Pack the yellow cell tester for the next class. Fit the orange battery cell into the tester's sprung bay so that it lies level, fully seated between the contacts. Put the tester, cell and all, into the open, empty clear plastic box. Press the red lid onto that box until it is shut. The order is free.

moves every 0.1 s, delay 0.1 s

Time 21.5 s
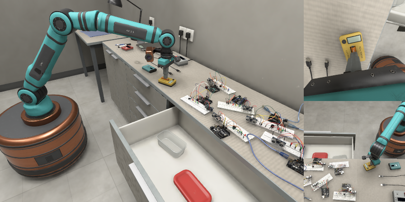C535 R525626492500600500443500418000

hold
R499510500
hold
hold
R499501500
R499492499500501500500
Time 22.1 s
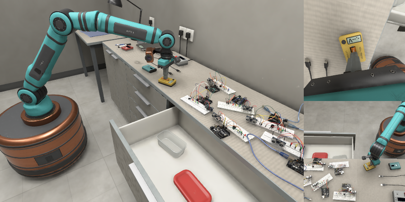C535 R525627492500600500443500418000

R503487496500507500500
R507484493500515500540
R506487493500529500540
R504493496500542500540
R501497499500551500540
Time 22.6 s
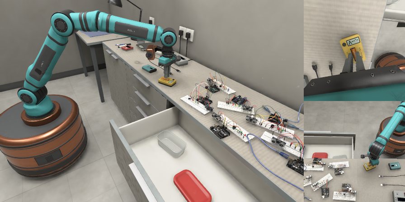C535 R527623490500600500427500432031

R500498500500555499540
R499498500500556499540
R499498500500557499530
R499498500501557500500
R499499499501555500500
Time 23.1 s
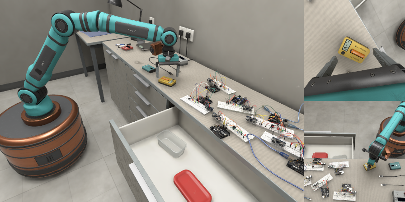C535 R527623490500600500400500497110

R499499499501545500500
R499499499500532500500
R499498500500519500500
R499498500500510499500
hold
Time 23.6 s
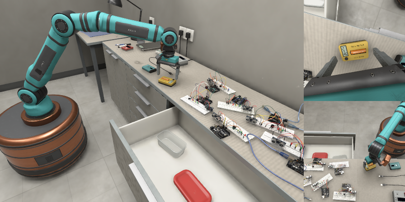C535 R527623490500600500416500554110

hold
hold
R499499500500500500500
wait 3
R498505497501500499500
R497511495503500498500
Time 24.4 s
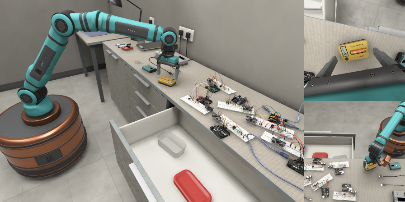C535 R527623490500600500418500557110

R497513496506500496500
R499511499508500494500
R500507501509500493500
R500506501510500493500
R501506501510500493500
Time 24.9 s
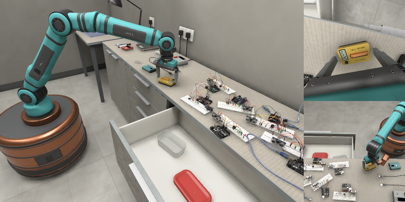C535 R527628489507599509418500557110

R501507502510501493500
R501506502509501494500
R500504502507500495500
R500502501505500496500
R500501501504500497500
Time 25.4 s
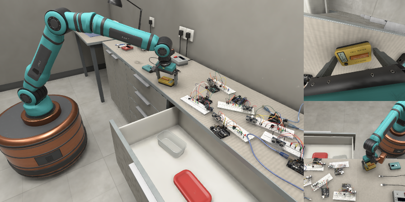C535 R528631490515597521418500558110

hold
hold
R499498500
R499498500500500500460
R499498500500500500460
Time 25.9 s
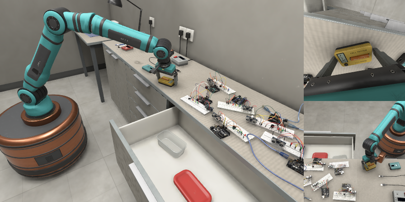C535 R528631490517595525418500558110

R499498500500500500460
R499498500500500500490
R499498500500500500490
R499498500500500500490
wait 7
R499498501
hold
hold
hold
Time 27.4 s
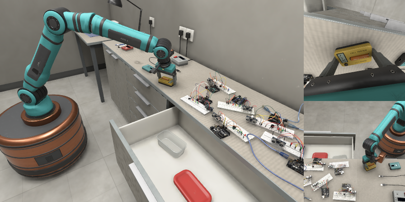C535 R528631490517595525418500558096

R499485499
R497472497
R490465484500501499500
R482469469500502499500
R474482455500503500500
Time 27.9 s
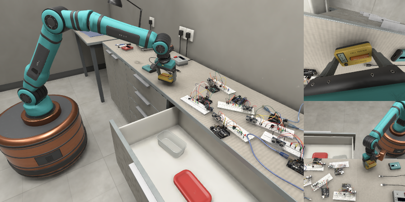C535 R526624488517595524419500558096

R470495446500504500500
R472505441500504500500
R476509438500504500500
R484510436
R491510435499503500500
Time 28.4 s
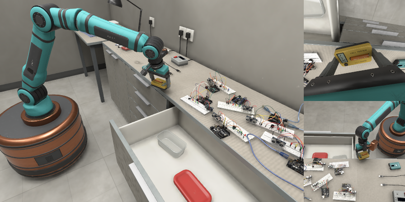C535 R515624462519595524422500562096

R500512435
R507514436499502500500
R511520438500502500500
R514526442500503500500
R515535448500504500500
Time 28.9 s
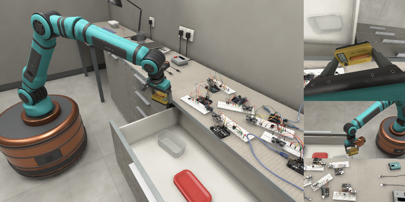C535 R518630438519595523424500564096

R515543454499505500500
R515549461499506500500
R515552464499507500500
R515553468500507500500
R515551470500506500500
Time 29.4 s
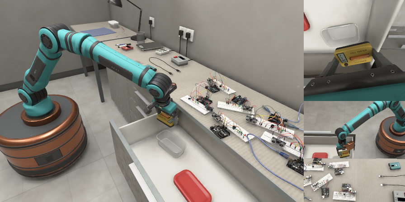C535 R525649419520596521429499570096

R512543475500505499500
R508533481499504499500
R505520488
R503511493499502500500
R502504497500501500500
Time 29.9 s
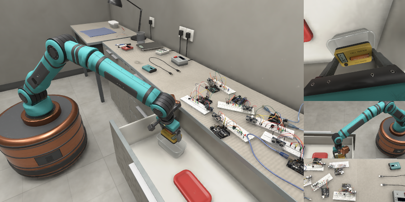C535 R529665410522595520433500575096

hold
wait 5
R500498502
hold
hold
hold
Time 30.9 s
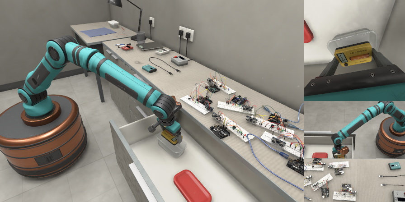C535 R530666410522595520434500575096

hold
R498509500
R497521499
R497532499
R498536500
R499533500
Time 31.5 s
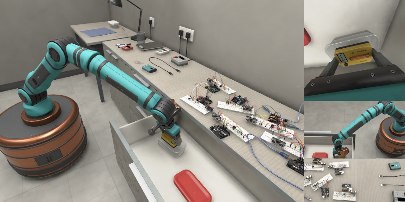C535 R529672410522595520434500575096

R499529501
R499521500
R499513501
R500506501
R500502501500500500510
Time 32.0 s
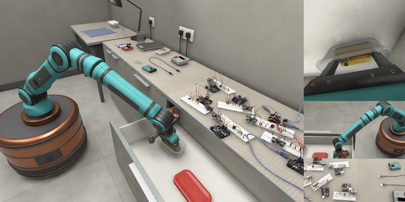C535 R529685409522595520434500575096

R500500501500500500508
hold
hold
R499498501
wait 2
R499483500
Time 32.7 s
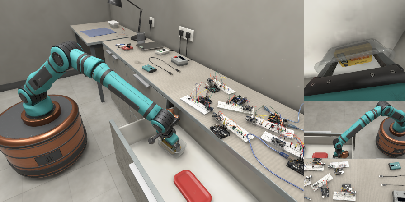C535 R529685410522595520434500575104

R500467500499499500500
R500451498499497501500
R500447495498494502506
R503460483496488504500
R506477470494483506500
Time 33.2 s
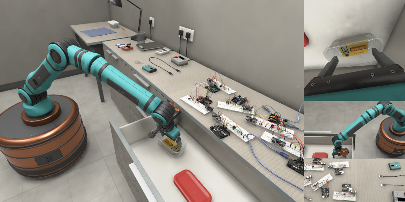C535 R529673409521596520432500573110

R508492461492480507500
R509500458491479507500
R507501461490479506500
R506502465490479505500
R505503469490479505500
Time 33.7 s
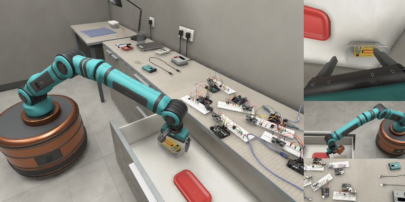C535 R533668394508599513415500552110

R506504471489478505500
R506504472489478504500
R506504473489479503500
R506503474489479502500
R506503474489479502500
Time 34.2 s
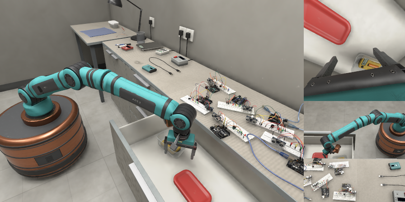C535 R536670380500600498402500520110

R506503476489478501500
R506503476488479500500
R506501478488479499500
R506501479488479499500
R506501480489478498500
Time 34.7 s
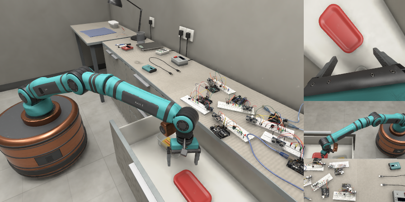C535 R538671371502599484400500492110

R506500481489478498500
R506499483489479497500
R506499485490480496500
R505500488491483496500
R504499491493486497500
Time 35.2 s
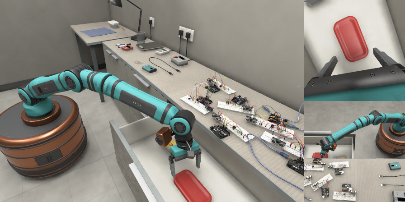C535 R541672363512595471408500462110

R503498495495491498500
R501498497497494498500
hold
hold
hold
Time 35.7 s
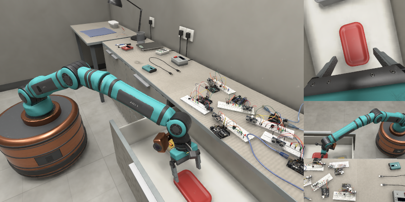C535 R543673360520592467414500449110

R500498501
hold
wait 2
R501508497
R503517492
R505526489
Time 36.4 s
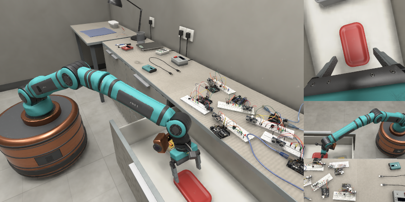C535 R543674360520592467414500449110

R506527488
R505523490
R503519492
R502512495
R501508497
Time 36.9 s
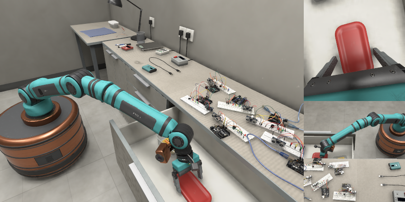C535 R545685355520592467414500449110

hold
hold
hold
R499498501500500500460
R499498501500500500460
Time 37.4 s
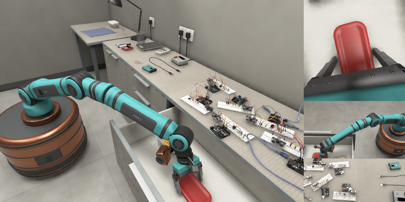C535 R546686354520592467414500449108

R499498501500500500460
R500498501500500500490
R500498501500500500490
R500498501500500500490
hold
hold
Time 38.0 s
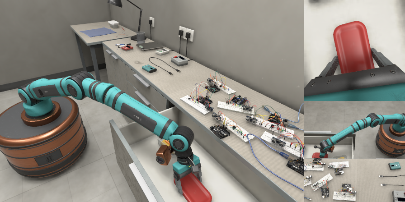C535 R546686354520592467414500449097

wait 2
R488496508
R476493516
R462493526
R455494531
R458499530
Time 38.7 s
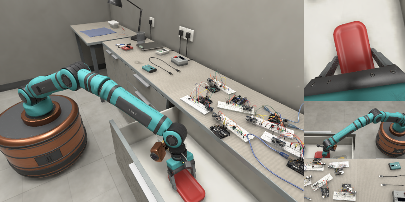C535 R538685359521592466414501449097

R466501524500500501500
R477502516
R486502510
R492500506
R496500503500500500513
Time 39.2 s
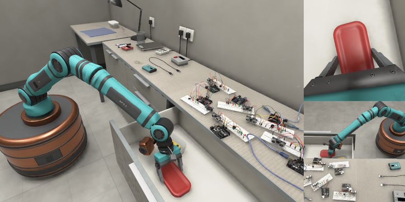C535 R526686367520592466414500449097

hold
R500498501
hold
R500497501501500501500
R500499499506500503500
R501500498511500507500
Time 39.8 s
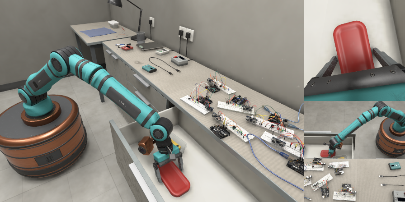C535 R526686368520592467414500449110

R502501497516500509500
R502500497519500511500
R502500498519500511500
R502499498518500510500
R501499499513500507500
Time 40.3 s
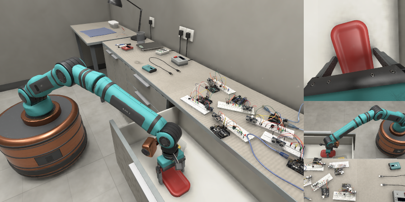C535 R527687366507599487414499449110

R500498499509500505500
hold
R499498501
hold
hold
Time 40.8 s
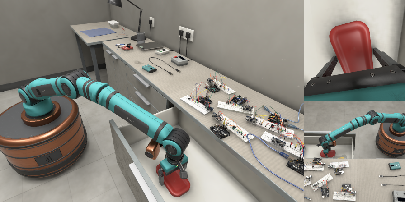C535 R527687366500600500414500449110

R500499501500500500460
R500499501500500500460
R500499501500500500460
hold
R499498501500500499460
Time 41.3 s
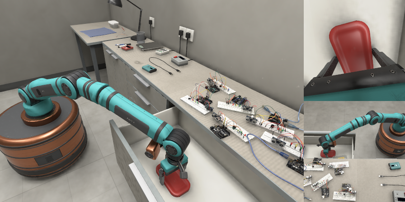C535 R527687366500600500414500449097

R499498501500500499490
R499498501500500500490
R499498501500500500490
hold
hold
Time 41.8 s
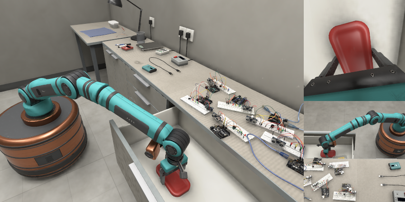C535 R527687366500600500414500449097

hold
hold
R500485500
R499470502
R497452510500498500500
R494445521500497500500
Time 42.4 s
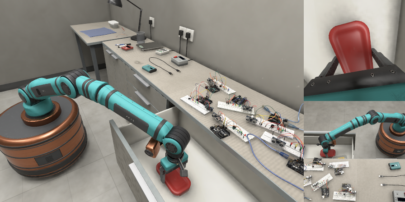C535 R527682366500600500414500449097

R494452538500495500500
R496467552500495500500
R501483562500494500500
R505493566500493500500
R507498566500492500500
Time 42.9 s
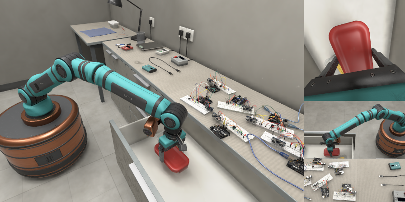C535 R526668384500600500418500443097

R507500564500492500500
R506500554500493500500
R504500542500494500500
R502499528
R501499517
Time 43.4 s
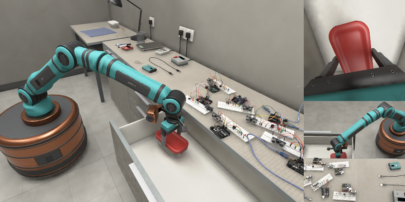C535 R528668406500600500424500435097

R500498509500499500500
hold
hold
hold
hold
hold
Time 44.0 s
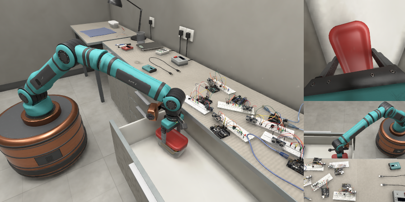C535 R529668410500600500425500434097

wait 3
R502498497506500505500
R504498495512500510500
R505498493517500515500
R503496495518500515500
R500496499513500511500
R496497503
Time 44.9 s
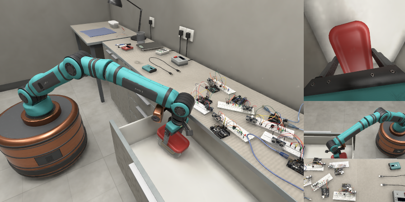C535 R531668408486598515425500434097

R495498506
R494499506
R495501505499500499500
R496502505498500498500
R496503505496500497500
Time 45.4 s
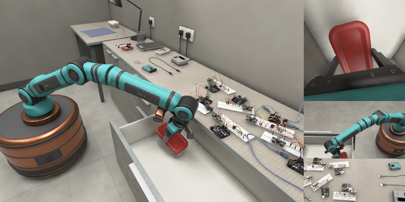C535 R529668409482596521425500434097

R497505504493500495500
R497507504491500493500
R497507503490500491500
R497507503490500491500
R497506502491500492500
